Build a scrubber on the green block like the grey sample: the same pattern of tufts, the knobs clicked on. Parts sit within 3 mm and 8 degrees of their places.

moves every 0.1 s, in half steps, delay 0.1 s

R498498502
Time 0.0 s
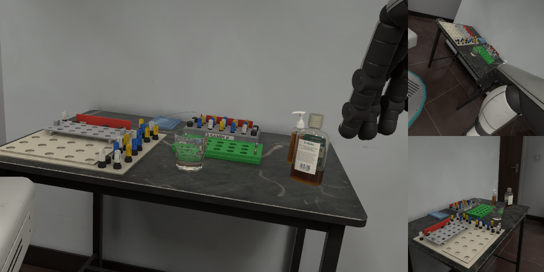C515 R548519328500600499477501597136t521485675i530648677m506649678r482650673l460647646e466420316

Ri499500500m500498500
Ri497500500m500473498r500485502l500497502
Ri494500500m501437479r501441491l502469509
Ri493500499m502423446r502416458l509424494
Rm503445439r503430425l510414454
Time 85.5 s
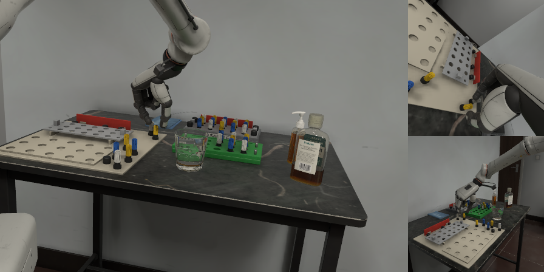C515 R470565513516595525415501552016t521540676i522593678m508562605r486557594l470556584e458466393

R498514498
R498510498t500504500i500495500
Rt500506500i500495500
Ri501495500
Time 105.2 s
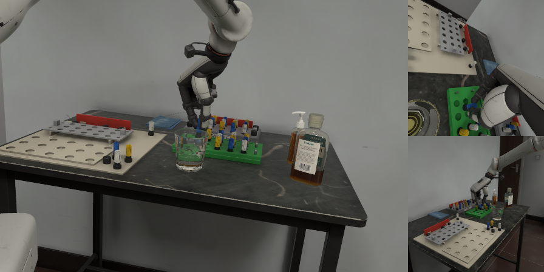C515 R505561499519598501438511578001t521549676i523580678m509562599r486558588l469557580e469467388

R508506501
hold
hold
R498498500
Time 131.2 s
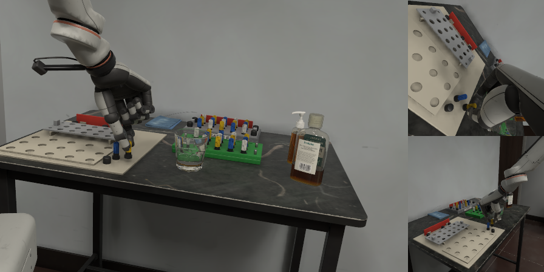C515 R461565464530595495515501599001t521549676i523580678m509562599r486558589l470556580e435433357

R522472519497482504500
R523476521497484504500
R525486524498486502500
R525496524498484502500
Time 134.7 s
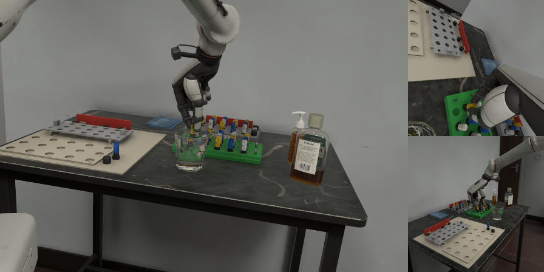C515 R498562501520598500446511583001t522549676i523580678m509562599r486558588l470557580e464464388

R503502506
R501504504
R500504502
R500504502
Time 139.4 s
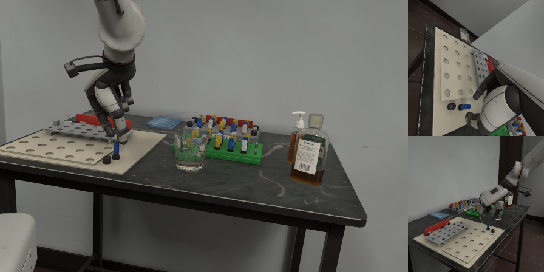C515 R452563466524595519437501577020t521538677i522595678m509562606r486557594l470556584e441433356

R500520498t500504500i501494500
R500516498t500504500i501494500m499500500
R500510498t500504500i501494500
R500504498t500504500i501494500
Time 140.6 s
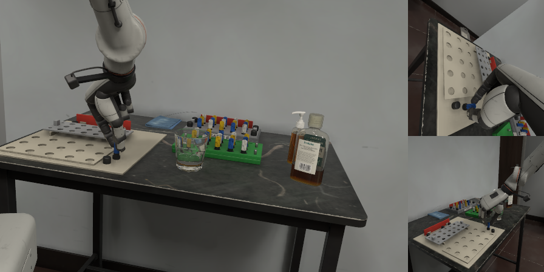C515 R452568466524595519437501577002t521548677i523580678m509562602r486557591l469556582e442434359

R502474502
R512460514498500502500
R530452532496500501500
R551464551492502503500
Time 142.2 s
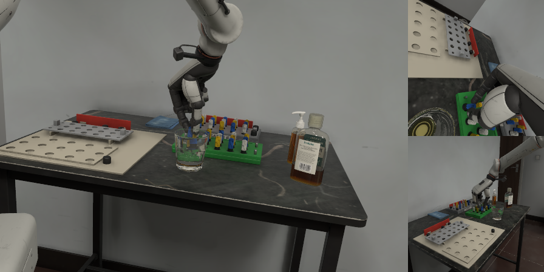C515 R497562493519598501439511578002t521548677i523580678m509562599r486558588l470557579e464458383

R498498498
hold
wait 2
R496496497
hold
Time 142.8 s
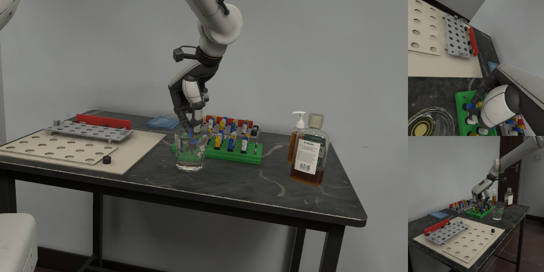C515 R497562493520598502439511578002t521548677i523580678m509562599r486558588l470557579e464458383

hold
hold
R500500500
R502502502
R503504505498500498500
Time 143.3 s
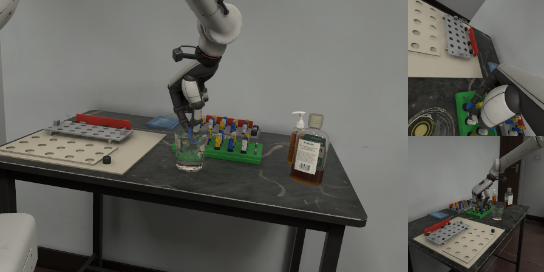C515 R497562493520598502439511578002t521548677i523580678m509562599r486558588l470557579e464458384

R503504506
R501504506
R501502504
R500504502
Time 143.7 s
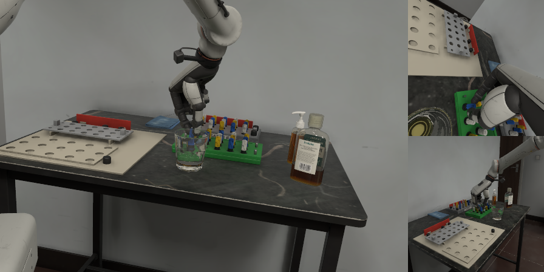C515 R497563495521598501439512578002t521548677i523580678m509562599r486558588l470557579e464460385

R500506502
R500504500502498498500
R499502496508498497500
R497502490517500496500
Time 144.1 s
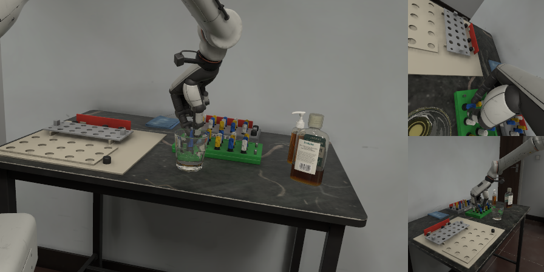C515 R498565495521598501439512578002t521548677i523580678m509562599r486558588l470557579e464461386

R496502483523500495500
R497502481523502495500
R500500488514502498500
hold
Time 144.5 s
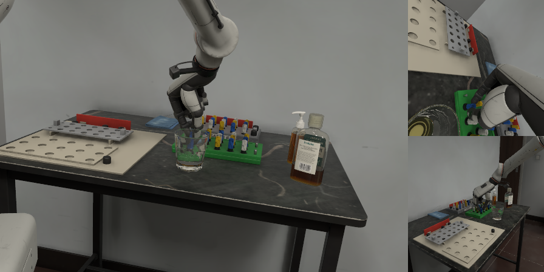C515 R497566493524596516439502579002t521548677i523580678m509562599r486558588l470557579e463453379

hold
R498498498
Ri500498500r500500499
R498498498t500501500i500499500
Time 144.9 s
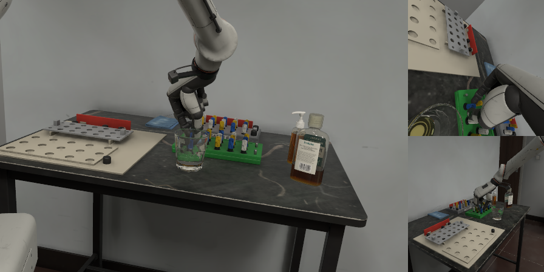C515 R497566493524596517439501579002t521548677i523580678m509562599r486558588l470557579e463453379

R498500498t500499500i500501500r500500501
R498498498t500498500r500500501
R498496498t500498500i500502500
R498494498t500497500i499503500
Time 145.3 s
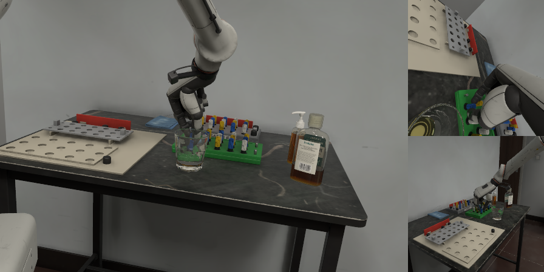C515 R497566493524596517439501579003t520547677i523580678m509562599r486558588l470557579e463453379

R498490498t500495500i499508500m500500501l500500501
R494478499t501490500i499514500m500500503r500500503l500500502
R484466502t501492500m500500503l500499503
R456466508500510502500t501496500i499508500m500500503r500500503l501499504
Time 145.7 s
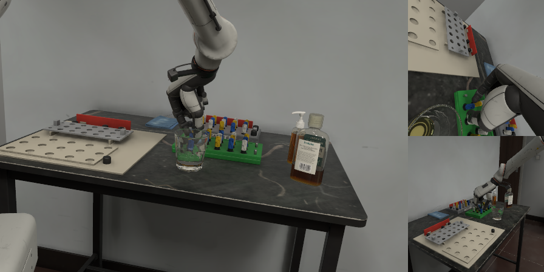C515 R497564493524596517439501579013t521541677i522588678m509562600r486558589l470557580e462452379

R427478514497520508500m500500503r500500503l500500502
R406488519497528510500m500500503l500499502
R400494521499532510500
R398496522498532512500
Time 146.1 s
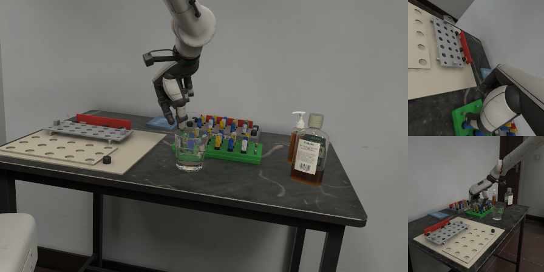C515 R480560497521597512453499588021t521537677i522596678m509562604r486558594l469556584e452447377

R400498521498530512500
R406498519499528510500
R413498518499528510500
R421496517501526510500
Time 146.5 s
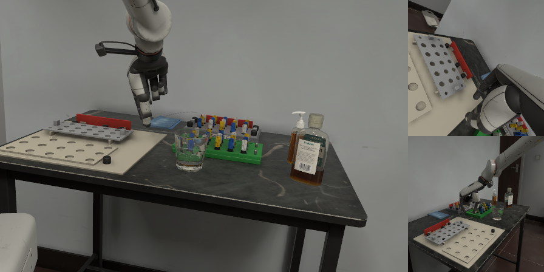C515 R459560502515599506474498596021t521537677i521596678m509562605r486558594l469555585e443446379

R421496517501524510500
R423498516499524510500
R421498517499526510500
R425498516499524508500
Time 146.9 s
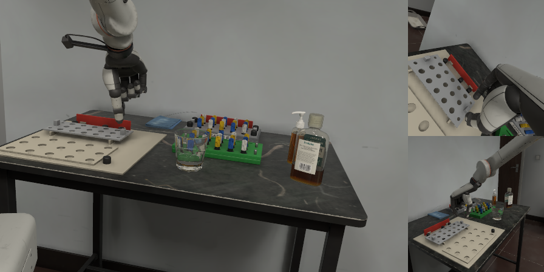C515 R444559505509599504490497599021t521537677i521596678m509562605r486558594l469555585e438446380

R423498516499524508500
R421498515499526510500
R427500514499524510500
R444502510499516506500
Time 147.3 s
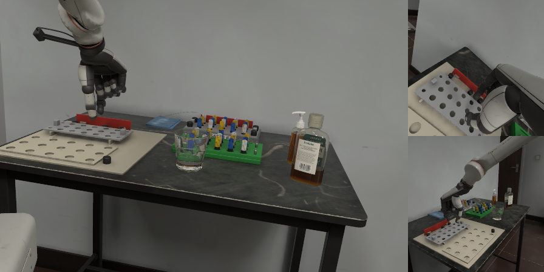C515 R425560509502600501512499599021t521537677i521596678m509562605r486558594l469555585e428449383

R463504507500508502500
R484504502
hold
hold
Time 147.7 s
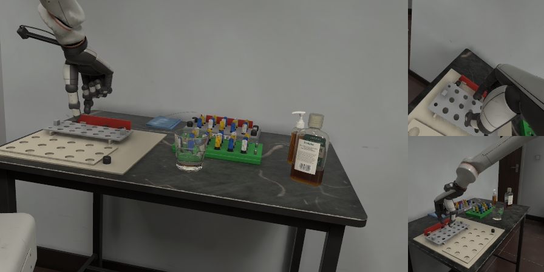C515 R418561511501600500517500599021t521537677i521596678m509562605r486558594l469555585e426451384

hold
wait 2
R502498498
hold
hold
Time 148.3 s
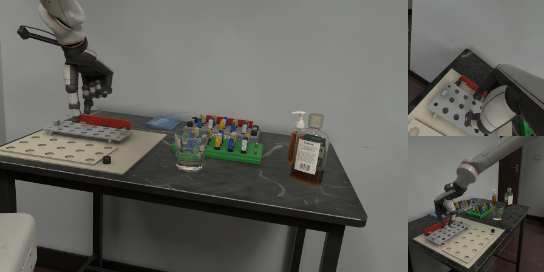C515 R418561511501600501517499599021t521537677i521596678m509562605r486558594l469555585e426450384

hold
Rt500497501i500505501m499500503
Rt499485503i500519503m499501520
Rt500468502i504531502m497523552
Rt501460499i509540499m499567566
Rt501463496m500581548
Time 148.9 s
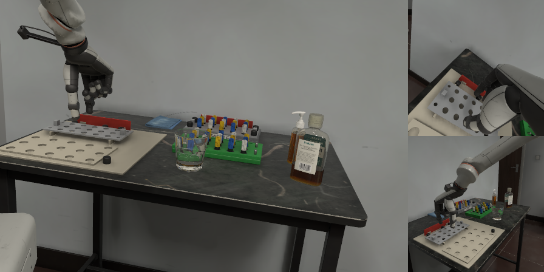C515 R419561511501600501517499599062t521514680i524622681m507572645r486558594l469555585e426450384

Ri508518497m503554518
Ri504508498m502527501
Rm501511499
hold
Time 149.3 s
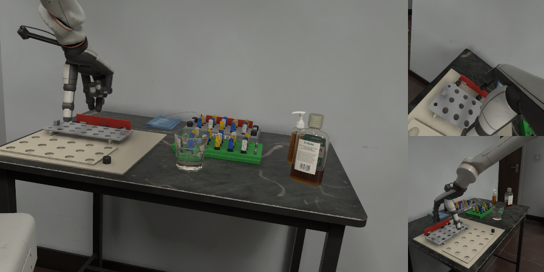C515 R419561511501600501517499599136t522485675i533646678m509642678r486558594l469555585e426450384

Rt500507501i501496501m500495500
R502500500t500513501i500489501m500487500
R502502500t500515501i500487500m500487500
R502506502t499512500i500489499m500488500
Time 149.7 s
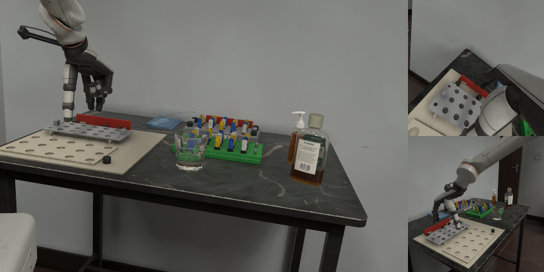C515 R419561511501600500517499599123t522495677i533639679m509639678r486558594l469555585e426451385

R502506502t499506500i500496500m500495500
R500508500t500501500i500499500m500499500
R500508498t500501500i500497500m500498500
R501510496t500501500
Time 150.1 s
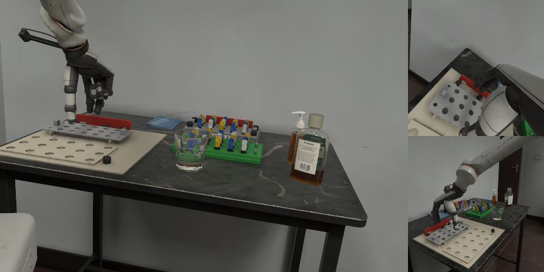C515 R419562512501600501517499599109t521503677i533633678m509632678r486558594l469555585e426452386

R500510498
R500512498
R500512498
R500512498
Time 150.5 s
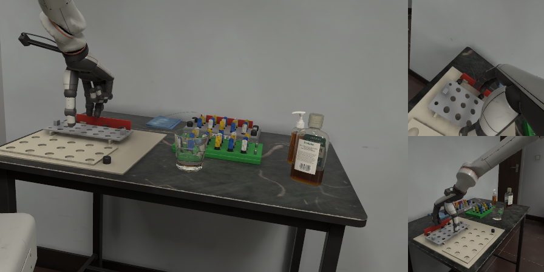C515 R419565511501600500517499599105t521503677i533630678m509630678r486558594l469555585e426452386

R502512498
R502514498
R500516498
R500516498
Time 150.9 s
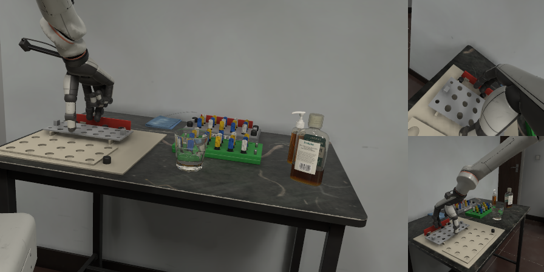C515 R419568511501600500517499599105t521503677i533630678m509630678r486558594l469555585e426454387

R500516498
R500512498
R500508498
hold
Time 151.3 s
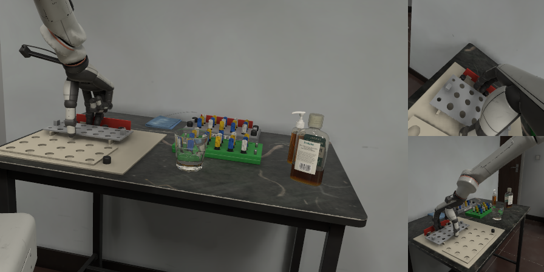C515 R419572511501600500517500599105t521503677i533630678m509630678r486558594l469555585e426455389

R500500498
hold
hold
Rt500504500i500495500m500497500
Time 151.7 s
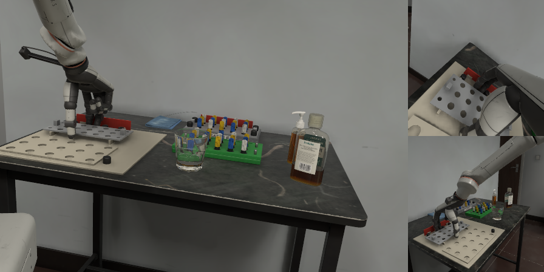C515 R419573511501600501517499599105t521503677i533630678m509630678r486558594l469555585e426455389

Rt500505500i500494500m500495500
Rt500505500i500494500m500495500
R500498500t500501500i500499500m500495500
Ri500498500m501500500
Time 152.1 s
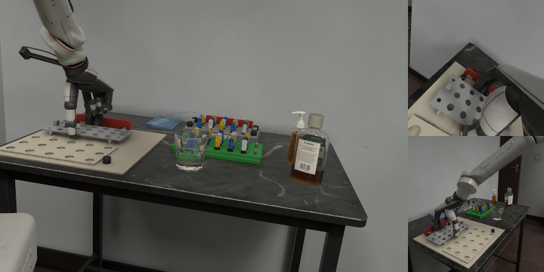C515 R419573511501600501517499599098t521506676i533625678m509625678r486558594l469555585e426455389

Rt500507501i500496501m500498500r500500499l501500499
Rt501514501i500493501m500496500r500500496l501501496
Rt501518500i500492500m500493499
Rt501516500i499491500r500500496l501501496
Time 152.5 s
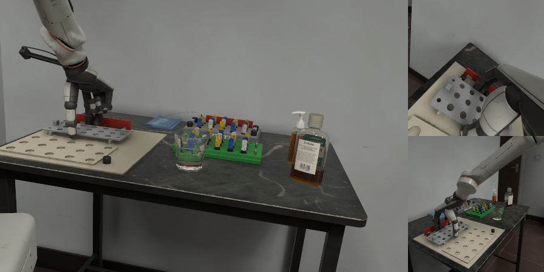C515 R419573512501600500517499599095t521508677i534624678m509625678r486558590l470556581e426455389

Rr500500496l501501496
R500496498r500500496
R500482498r499501496l500501497
R504464499r499501496l500501497
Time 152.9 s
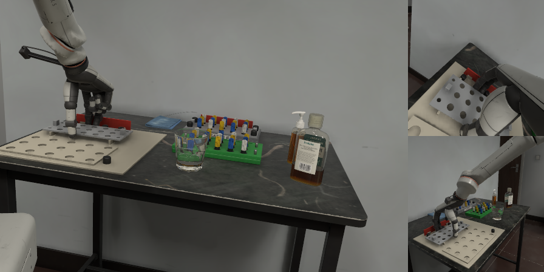C515 R419572511501600500517500599095t521508677i533624678m509625678r486558586l470557578e426455389

R512442500
R526434500r500501496l500501497
R561446500
R591468498
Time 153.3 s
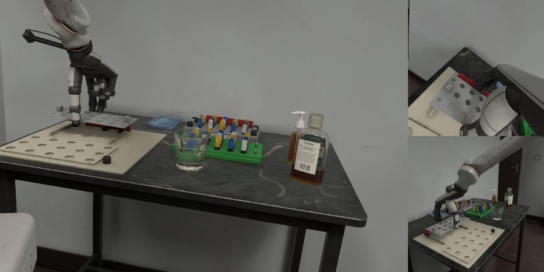C515 R423561512501600501517499599095t521508677i533624678m509625678r486559582l469558574e427451385

R607486499500502502500r500502498l500501499
R609494501
R609500501
R607498499
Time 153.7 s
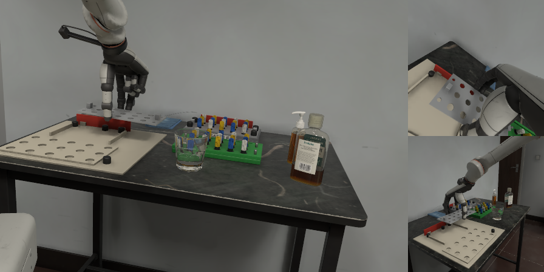C515 R446559512500600500518500598095t521508677i533624678m509625678r486560580l469560573e436450384

R608496495
R608496491502500498500
R609498483
R606498476
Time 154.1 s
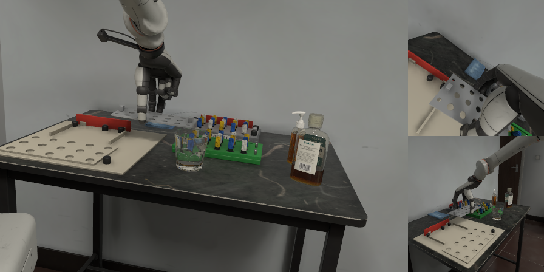C515 R469559511500600501517499598095t521508677i533624678m509625678r486560580l469560573e445452385

R605496472
R603496472
R603496472
R601498469
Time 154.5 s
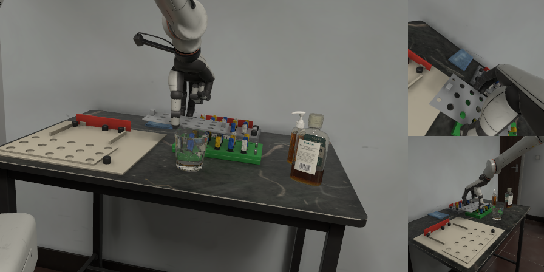C515 R495559504500600501517499598095t521508677i533624678m509625678r486560580l469560573e457454383

R588500474
R574500478
R551502485
R528506490
